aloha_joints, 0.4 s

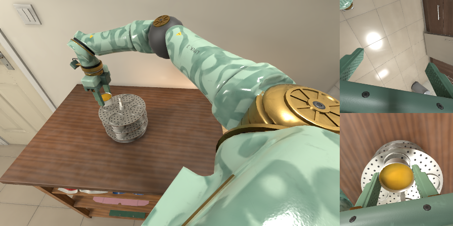R joints 99 30 -114 54 -101 91 -34, 597 -305 189, -1 -1 -100, 47 -88 1, 54. L joints 135 24 -127 114 159 -113 108, 350 208 328, -19 48 -86, 4 88 48, 110. Torso joints 419. Base. Head -53 46. Camera 89 -65 608, 42 -56 -72, -80 -60 0
[2.352, 0.412, -2.224, 1.997, 2.768, -1.975, 1.879, 1.00, 1.719, 0.532, -1.984, 0.946, -1.764, 1.582, -0.588, 0.49, 0.419, 0.000, 0.000, 0.000, -0.933, 0.798]

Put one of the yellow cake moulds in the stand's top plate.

[2.353, 0.413, -2.224, 1.998, 2.768, -1.975, 1.879, 1.00, 1.678, 0.529, -1.978, 0.934, -1.764, 1.543, -0.577, 0.44, 0.419, 0.000, 0.000, 0.000, -0.933, 0.798]
